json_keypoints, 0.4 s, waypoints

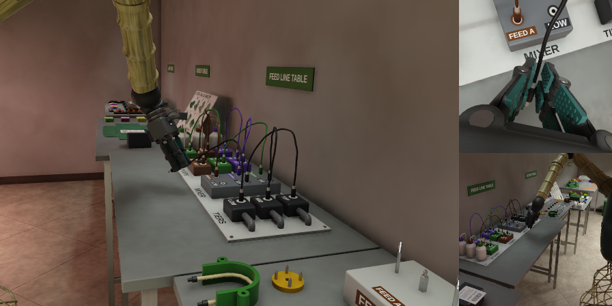R 699 -272 91, 33 -36 -87, -74 -68 0, 12. Camera 214 -1279 378, 54 82 -22, 84 -54 4
{"arm": {"points": [660.0, -228.1, 196.0, 711.0, -260.8, 91.3, 687.6, -282.4, 91.4]}}

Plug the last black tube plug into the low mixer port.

{"arm": {"points": [659.0, -293.9, 216.1, 743.6, -314.6, 132.2, 731.2, -342.5, 132.1]}}
